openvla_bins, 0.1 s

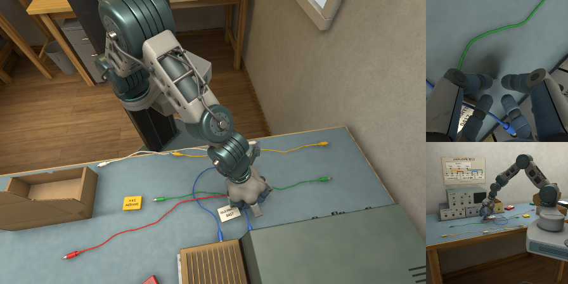R 124 184 611, 35 64 68, 23 65 -72, 26, tips 0 -22 157, 22 0 157, 0 23 158, -22 0 157. Base. Camera 664, -1 -53 -85

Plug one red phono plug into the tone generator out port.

129 130 132 129 128 128 41 128 128 128 128 128 128 128 128 128 128 128 128 128 128 128
